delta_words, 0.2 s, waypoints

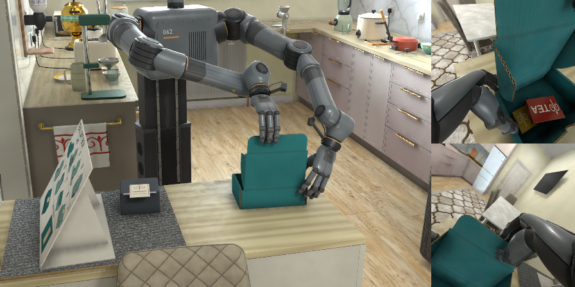R 167 564 1602, 3 97 -26, 14 -26 -96, 16, tips 17 29 123, 25 63 124, 6 61 125, -14 61 121. L 280 735 1669, -54 80 26, 2 -30 96, 83, tips 16 3 124, 28 -96 125, 6 -97 125, -17 -97 121. Base. Camera 1686, 0 34 94, 100 0 0

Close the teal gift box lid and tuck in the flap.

R right 0 close 7t500504500i500496500m500495500r500495500 L left 1 down 9 away 2 tipaway 0 open 1t500501500i500500500m500500500r500500500 B500500500
